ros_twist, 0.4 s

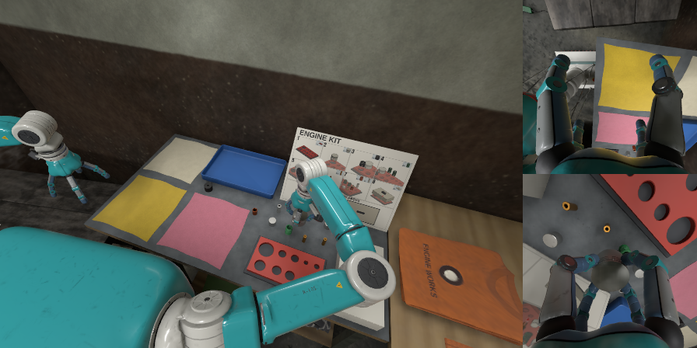R 454 -430 100, -1 0 -100, 22 97 0, 44, tips 0 -29 123, 29 0 123, 0 28 123, -28 0 123. L 343 268 203, 0 0 -100, 71 70 0, 126, tips 0 73 123, 73 0 123, 0 -73 123, -73 0 123. Base. Camera -24 -373 782, 68 12 -72, 20 -98 3

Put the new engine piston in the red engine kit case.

right_twist: {linear: {x: -0.089, y: 0.075, z: -0.001}, angular: {x: -0.01, y: -0.01, z: 0.71}}
right_gripper: {position: 0.029}
right_thumb: {thumb_x: 0.000, thumb_y: 0.000, thumb_z: 0.000}
right_index: {index_x: 0.000, index_y: 0.000, index_z: 0.000}
right_middle: {middle_x: 0.000, middle_y: 0.000, middle_z: 0.000}
right_ring: {ring_x: 0.000, ring_y: 0.000, ring_z: 0.000}
left_twist: {linear: {x: 0.000, y: 0.000, z: 0.000}, angular: {x: 0.00, y: 0.00, z: 0.00}}
left_gripper: {position: 0.126}
left_thumb: {thumb_x: 0.000, thumb_y: 0.000, thumb_z: 0.000}
left_index: {index_x: 0.000, index_y: 0.000, index_z: 0.000}
left_middle: {middle_x: 0.000, middle_y: 0.000, middle_z: 0.000}
left_ring: {ring_x: 0.000, ring_y: 0.000, ring_z: 0.000}
cmd_vel: {linear: {x: 0.000, y: 0.000}, angular: {z: 0.000}}
